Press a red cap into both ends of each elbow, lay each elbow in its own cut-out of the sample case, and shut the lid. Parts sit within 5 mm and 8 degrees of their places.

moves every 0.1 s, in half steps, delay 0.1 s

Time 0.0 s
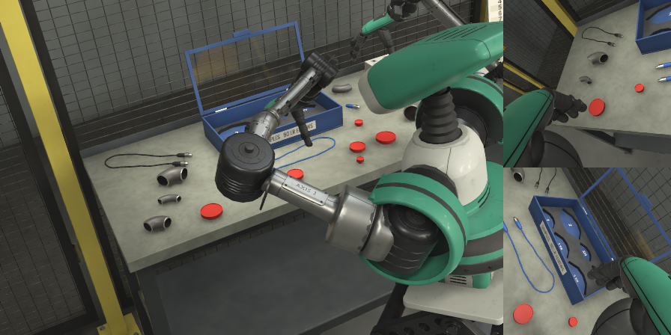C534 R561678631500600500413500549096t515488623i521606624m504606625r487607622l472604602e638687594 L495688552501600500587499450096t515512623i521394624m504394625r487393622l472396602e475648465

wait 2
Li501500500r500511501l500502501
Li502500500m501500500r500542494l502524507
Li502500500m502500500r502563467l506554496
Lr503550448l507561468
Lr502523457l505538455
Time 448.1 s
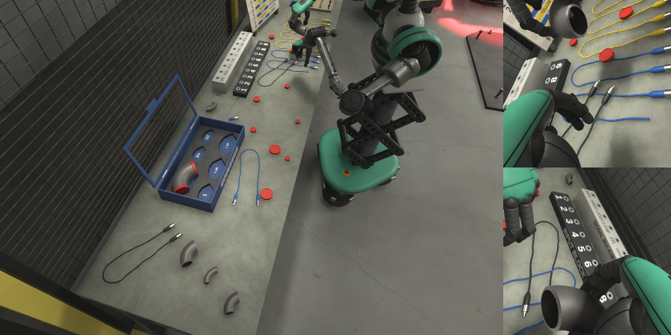C553 R562708628500600500409500459040t515520624i524574625m506575625r490542556l478542551e638694695 L565725583500600500534500406058t515490625i524417625m506417625r490460566l479461560e604714492

R500490472
hold
R502498500
hold
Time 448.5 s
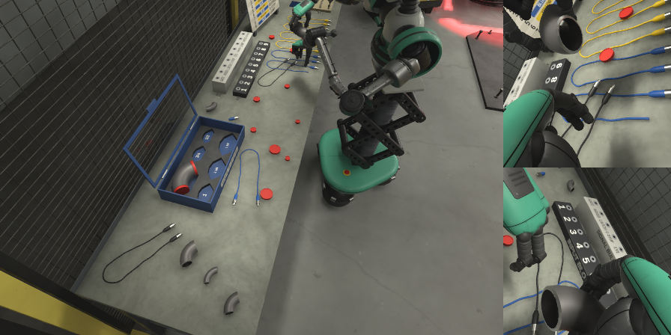C553 R562706621500600500408500460040t515520624i524574625m506575625r490542556l478542551e630696690 L565725583500600500534500406058t515490625i524417625m506417625r490460566l479461560e604714492

hold
hold
B501502500
B502507500
B504515500
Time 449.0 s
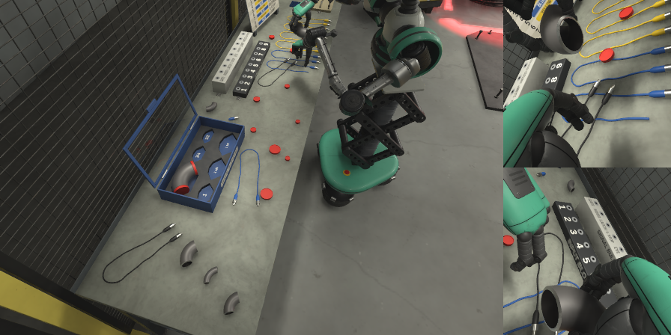C553 R562706620500600500408500460040t515520624i524574625m506575625r490542556l478542551e630696690 L565725582500600500534500406058t515490625i524417625m506417625r490460566l479461560e604714491

B506523500
B509531500
B511539500
B513546499
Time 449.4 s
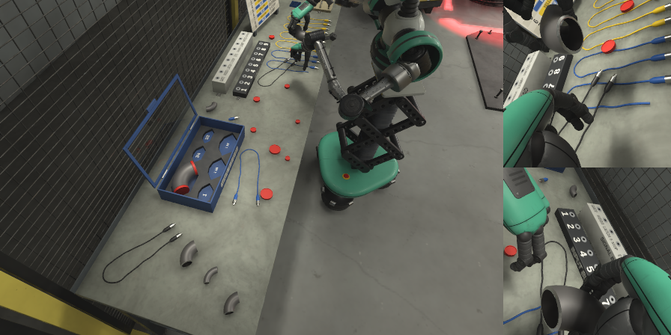C553 R558706609500600500408500460040t515520624i524574625m506575625r490542556l478542551e626696677 L561725571500600500534500406058t515490625i524417625m506417625r490460566l479461560e599714478

B514551499
B516556500
B517561500
B518565500
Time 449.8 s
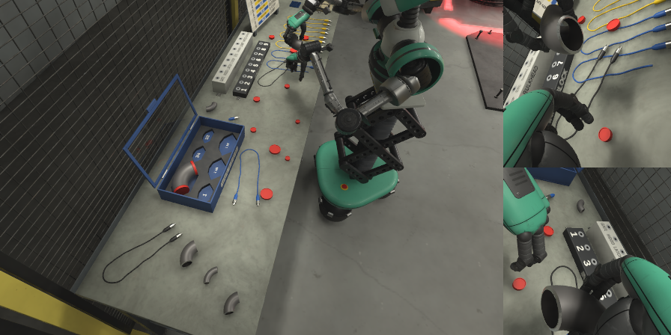C553 R552706590500600500408500460040t515520624i524574625m506575625r490542556l478542551e621696660 L555725552500600500534500406058t515490625i524417625m506417625r490460566l479461560e594714461

B519567500
B520569499
B520569499
B519569500
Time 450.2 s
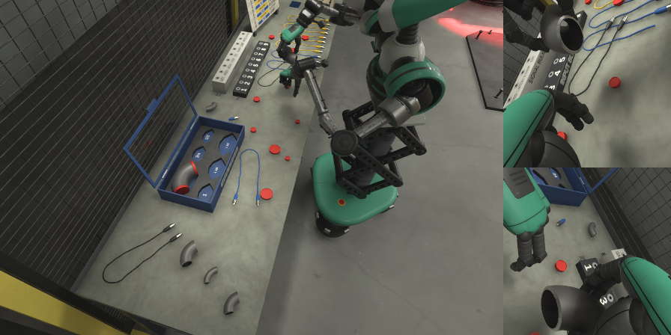C553 R543706562500600500408500460040t515520624i524574625m506575625r490542556l478542551e612696632 L546725524500600500534500406058t515490625i524417625m506417625r490460566l479461560e585714433

B518567500
B518565499
Rt502538486m500480492r500501500 B518561500
B516557500
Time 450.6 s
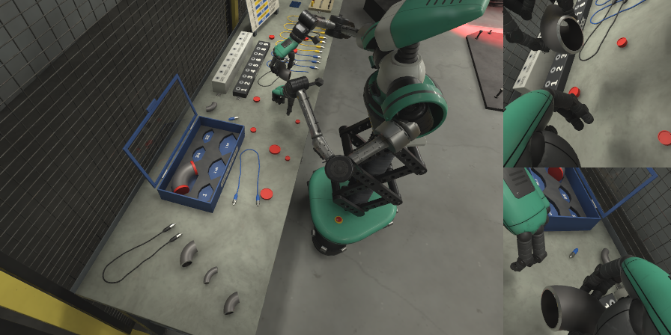C553 R534706533500600500408500461040t515520624i524574625m506575625r490542556l478542551e603696603 L537725495500600500534500406058t515490625i524417625m506417625r490460566l479461560e576714405

B514552500
B513546500
B511539500
B509532499
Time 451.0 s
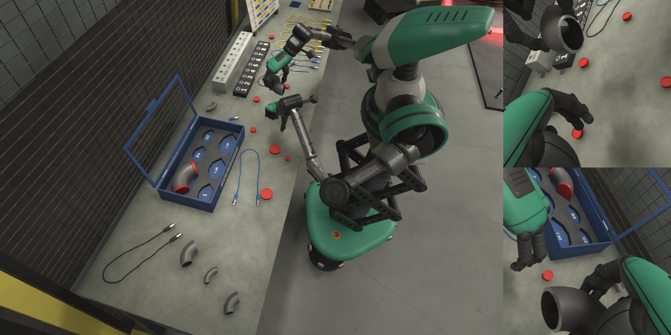C553 R527706511500600500408500461040t514520624i524574625m506575625r490543556l478542551e595696581 L530725473500600500534500406058t515490625i524417625m506417625r490460566l479461560e568714382

B507524499
B505516500
B502508501
hold
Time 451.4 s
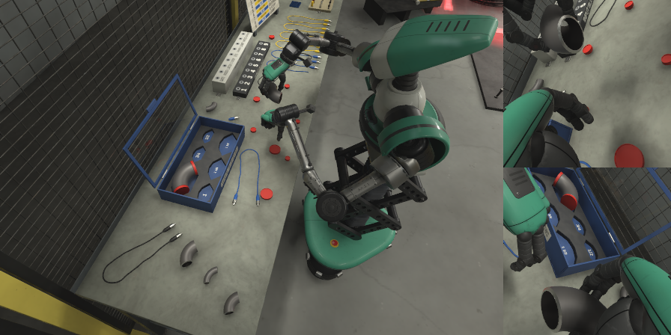C553 R523706500500600500408500461040t514520624i524574625m506575625r490543556l478542551e592696570 L526725462500600500534500406058t515490625i524417625m506417625r490460566l479461560e565714372

hold
hold
hold
hold
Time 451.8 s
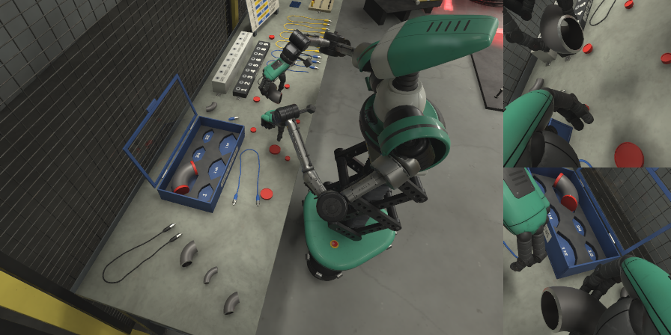C553 R523706500500600500408500461040t514520624i524574625m506575625r490543556l478542551e592696570 L526725462500600500534500406058t515490625i524417625m506417625r490460566l479461560e565714371

Rt504538486
hold
hold
hold
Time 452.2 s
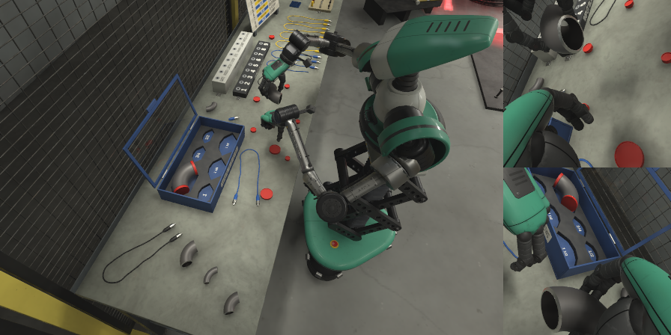C553 R523706500500600500408500461040t514520624i524574625m506575625r490543556l478542551e592696570 L526725462500600500534500406058t515490625i524417625m506417625r490460566l479461560e565714371

L502512498
L504528498
L508548498
L510562500
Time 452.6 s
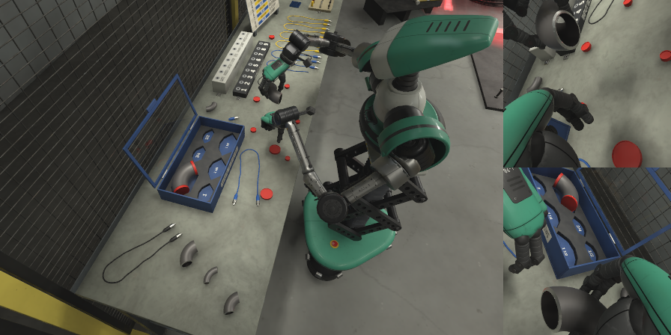C553 R523706500500600500408500461040t514519624i524574625m506575625r490543556l478542551e592696570 L526729462500600500534500406058t515490625i524417625m506417625r490460566l479461560e567716370

L510566500
L508560498
L504552498
L504546500
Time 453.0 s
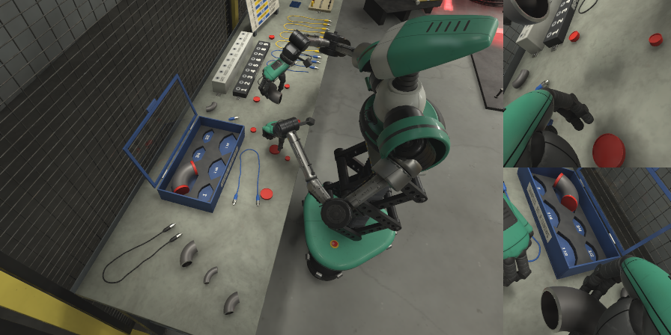C553 R523706500500600500408500461040t514519624i524574625m506575625r490543556l478542551e592696570 L528741462500600500534500406058t515490625i524417625m506417625r490460566l479461560e571720368

L502538500
L502532500
L500524498
L500516500
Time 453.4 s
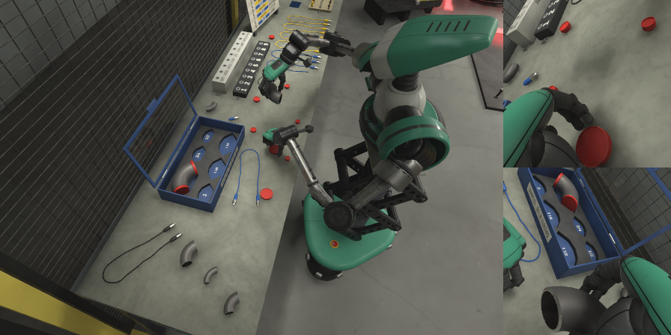C553 R523706500500600500408500461040t514519624i524574625m506575625r490543556l478542551e592696570 L528751462500600500534500406058t515490625i524417625m506417625r490460566l479461560e574723367

Rt505538486 L502508500
L502504500
hold
hold
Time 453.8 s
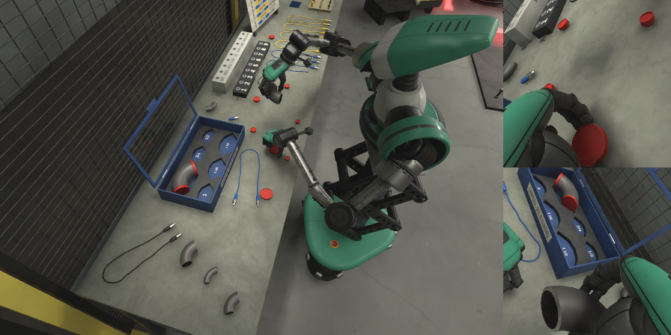C553 R523706500500600500408500461040t515519624i524574625m506574625r490543556l478542551e592696570 L528752462500600500534500406058t515490624i523417625m506417625r490460566l479461560e574724367

L502498500
L502492500
L500490500m500499501
hold
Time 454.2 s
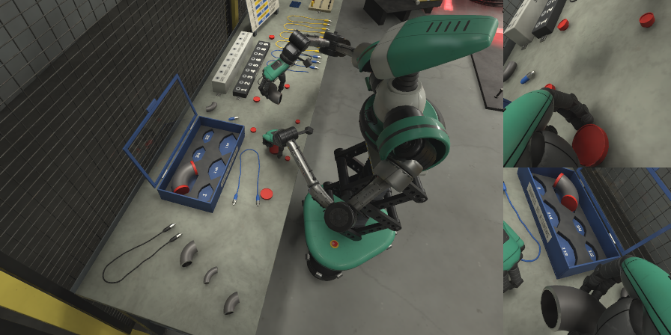C553 R523706500500600500408500461040t516519624i524574625m506574625r490543556l478542551e592696570 L528751462500600500534500406059t515490625i524417625m506416625r490460566l479461560e574723367

hold
Lm500501499
Lt500497500i500503500m500503499
Lt500495500i500505500m500505500
Li500505500m500505500
Lt500496500i500505500m500505500
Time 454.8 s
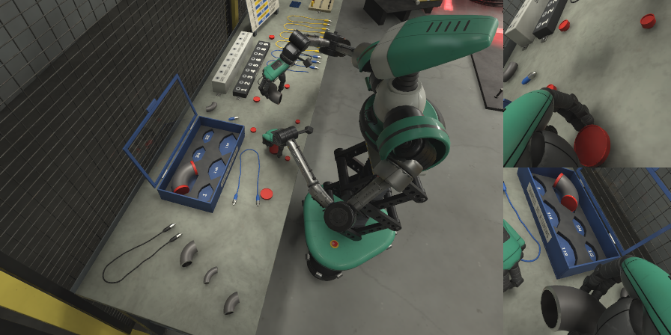C553 R523706500500600500408500461040t516519624i524574625m506574625r490543556l478542551e592696570 L528750462500600500534500406052t515487625i524420625m506420625r490460566l479461560e574723367

Lt500496500i500505500m500505500
Lt500496500i500505500m500505500
Lt500496500i500505500m500505500
Lt500498500i500501500m500501500
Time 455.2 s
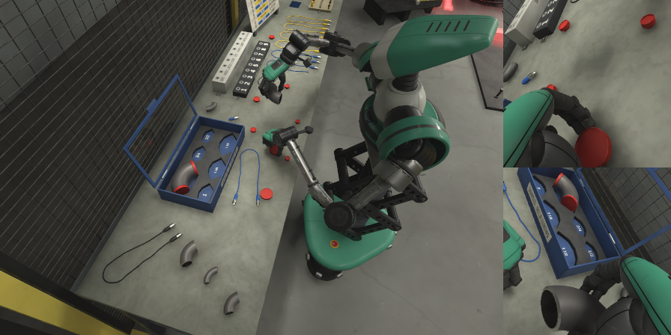C553 R523706500500600500408500461040t516519624i524574625m506574625r490543556l478542551e592696570 L528750462500600500534500406044t515484625i524426625m506425626r490460566l479461560e574723367

Lt500492499i500502500m500502499r500499499l500500498
Lt501486497i499504499m500505498r500500497
Lt501485497i499506499m500506498l501500497
Rt502538486 Lt501485498i499508499m500509498r500500497
Lr500500497l501499497
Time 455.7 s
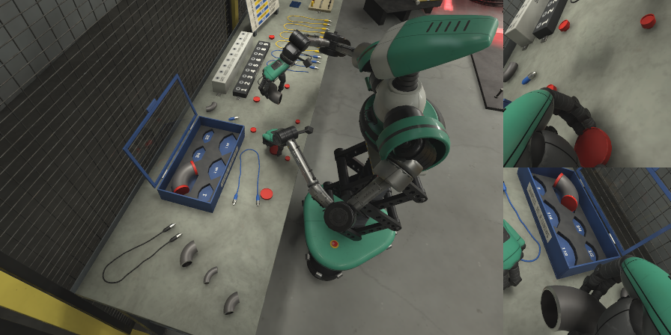C553 R523706500500600500408500461040t516519624i524574625m506574625r490543556l478542551e592696570 L528750462500600500534500406042t515482624i523425625m506425625r490460563l479461558e574723367

Lr500500497
Lt501485497m500508498r500500497l500500498
R492498496496504494500 Lr500500497l500500498
R482498490490508488500
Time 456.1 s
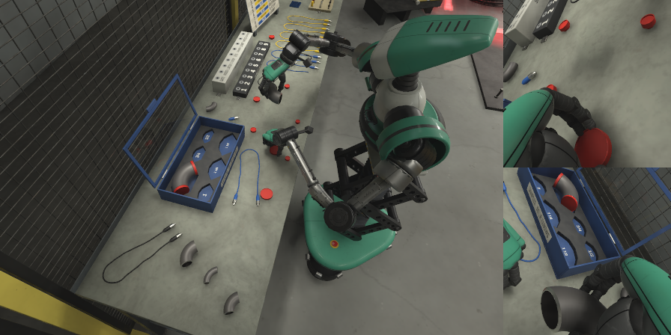C553 R523706500501600500408500461040t514519624i524574625m506574625r490543556l478542551e591697569 L528750462500600500534500406042t515483624i523426626m506426625r490460560l479460554e574723367

R468500482480514478500 Lr500499498l500499498
R458502478474520470500 L502498500
R452504474472522466500 L502486500
R450502474470524466500 L500472500r499499499l500499499
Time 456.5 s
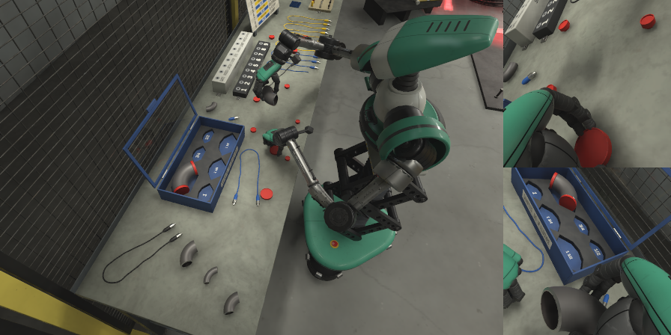C553 R516707495518597483405512471040t514519624i524574625m506575625r490543556l478542551e582699562 L529750462500600500534500406042t515483624i524426626m506426625r491459557l479459552e573723367

R452504474470524466500 L500450498
R452504474470524466500 L500432496500498500500
R454506472470524466500t505538486 L494418490504490500500r500498499l500500499
R456508472470524466500 L486414482510480500500
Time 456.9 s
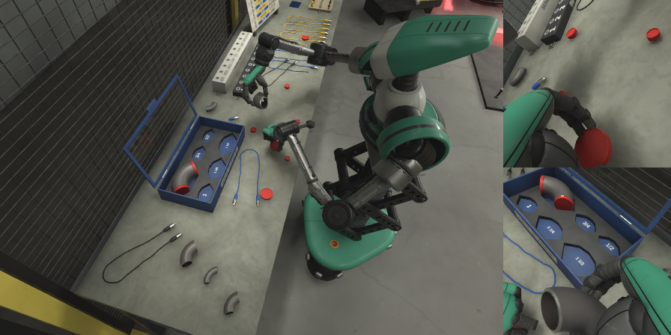C553 R507708490534585460406529481040t514519624i524574625m506575625r490543556l478542551e576701555 L528741461500600500534500406042t515483624i524426626m506426625r490459557l478458552e571720368

R460510468472524466500 L480412470514468498500
R464510464472524466500 L474414460518458498500
R472512456470524466500 L470416454520452498500
R482518446470524466500 L468418452522450498500
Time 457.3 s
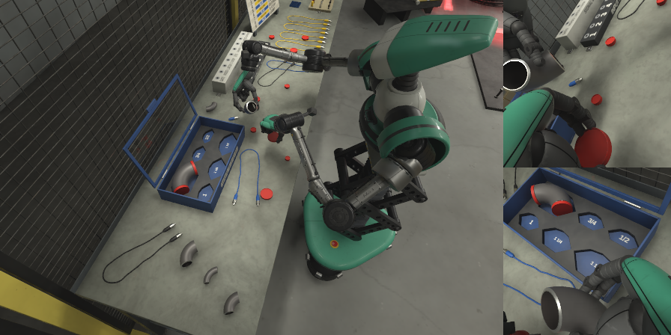C553 R498710481545560434415552489040t514520624i524574625m506575625r490543556l478542551e569704544 L523720455499599512558510419042t515483624i524426626m506426625r490457556l478458551e570715363

R502526432474522470500 L468420452522448498500
R522530422478518474500 L470426454520450498500
R546530418484512482500 L470440462520452500500
R560530422490506490500e524540500 L472458472518458500500
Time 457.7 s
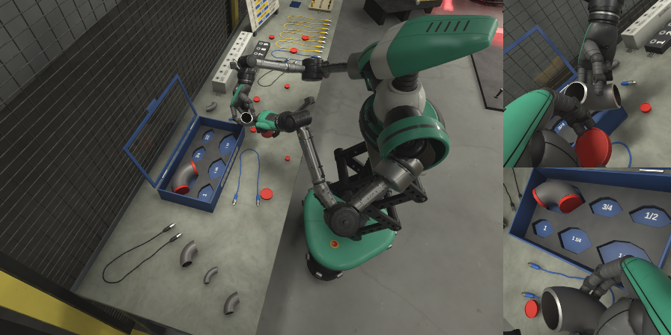C553 R498714467545538419425566490040t514520624i524574625m506575625r490543556l478542551e569710539 L516706446495597525581518444042t515483624i524426626m506426625r490457556l478458551e571713360

R554522440 L480484484512470500500
R538514462 L488502494506482500500
R518506482 L494508500
hold
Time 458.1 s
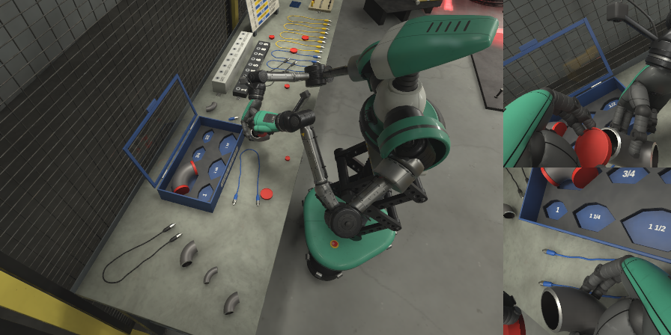C553 R509720453544533417428569489040t514520624i524574625m506575625r490543556l478542551e574717539 L511701442488594532592522468042t515483624i524426626m506426625r490457556l478458551e571713359

hold
Rt506538487i497478494
hold
L500504504
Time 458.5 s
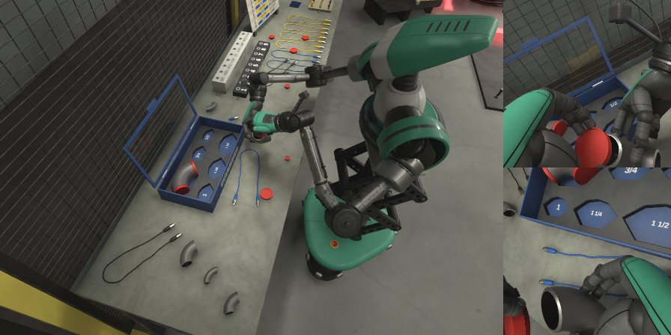C553 R509720453544533417428569489040t514520624i524574625m506575625r490543556l478542551e574717539 L511701443488594532592522468042t515483624i524426626m506426625r490457556l478458551e571713359

L498512506500500502500
L496520510
L494522510500498502500
L494520508
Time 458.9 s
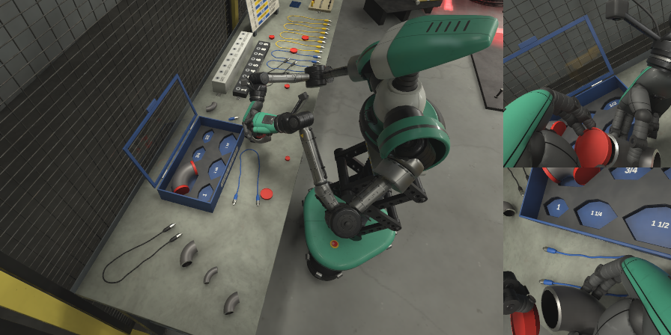C553 R509720453544533417428569489040t515519624i523574625m505575625r490543556l478542551e574717539 L510705444488594532592523468042t515483624i524426626m506426625r490457556l478458551e572715360

L498514506500500502500
L500510504
L500510504
hold
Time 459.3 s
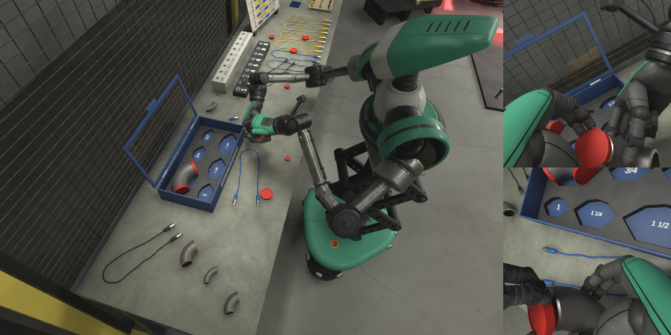C553 R509720453544533417428569489040t515519624i523574625m505575625r490543556l478542551e574717539 L509707445486594532592524468042t515483624i524426626m506426625r490457556l478458551e573716360

L500504502
hold
hold
hold
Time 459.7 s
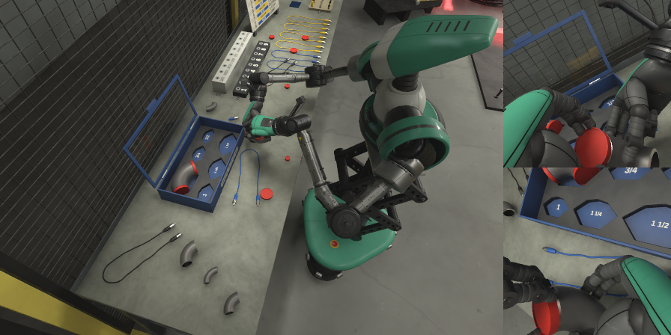C553 R509720453544533417428569489040t515520624i523574625m505575625r490543556l478542551e574717539 L509709446486594532592524468042t515482624i524426626m506426625r490457556l478458551e573717360

L502494500
L502490498498498502500
L502486496
L502486496498500502500
L502492498498500502500
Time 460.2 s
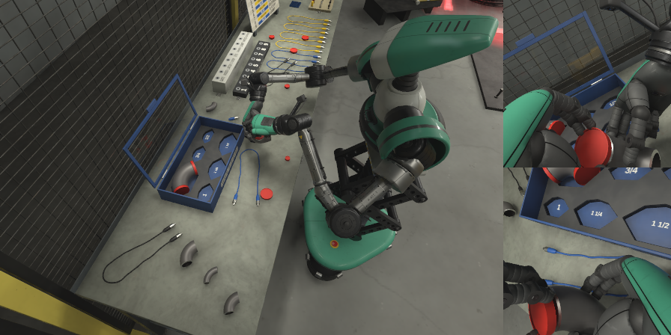C553 R509720453544533417428568489040t515519624i523574625m505575625r490543556l478542551e574717539 L509707445485594531592525469042t515482624i524426626m506426625r490457556l478458551e572716360

hold
hold
L500500500502500498500
L498504500504502498500
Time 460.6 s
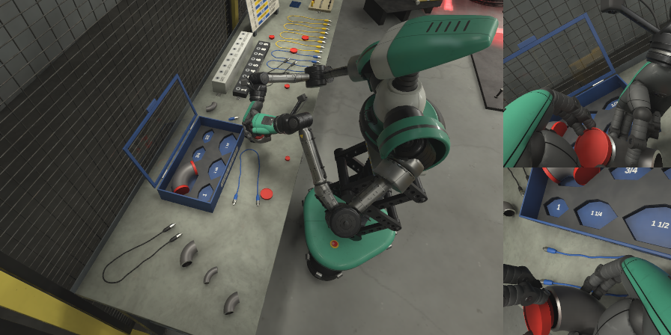C553 R509720453544533417428569489040t515519624i523574625m505575625r490543556l478542551e574717539 L509706445485594531591525468042t515482624i524426626m506426625r490457556l478458551e572715360

L498508500504502498500
Rt504538487 L498512502504500498500
L498510502
L500506502
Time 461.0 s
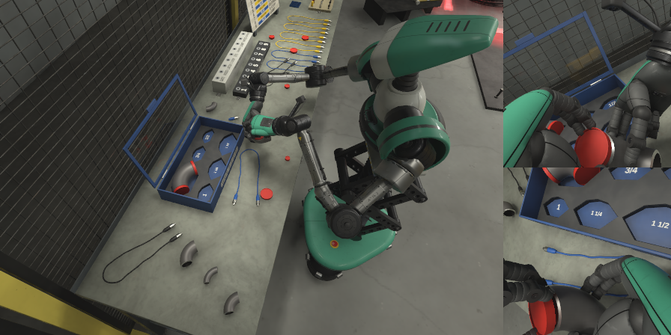C553 R509720453544533417428569489040t515519624i523574625m505575625r490543556l478542551e574717539 L509708445486593533592525468042t515482624i524426626m506426625r490457556l478458551e573717360

hold
R502496500
hold
hold
Lt501493499i500504499m500504499
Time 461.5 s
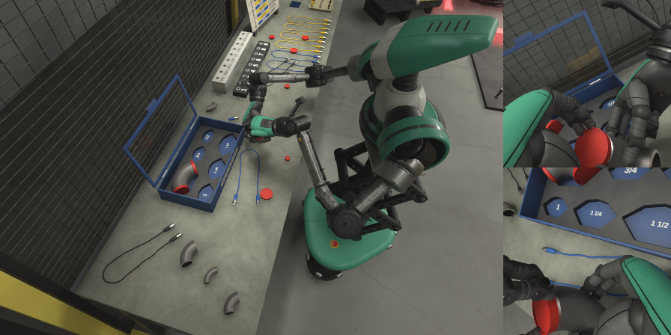C553 R509720453544533417428569489040t515520624i523574625m505575625r490543556l478542551e574717539 L509709445487593534592524469042t515483624i524426626m506426625r490457556l478458551e573717360

Lt500500501i500501500m500501500
Lt500501500i500499500m500499500
Lt500501500i500498500m500498500
Lt500501499i500497500m500497500
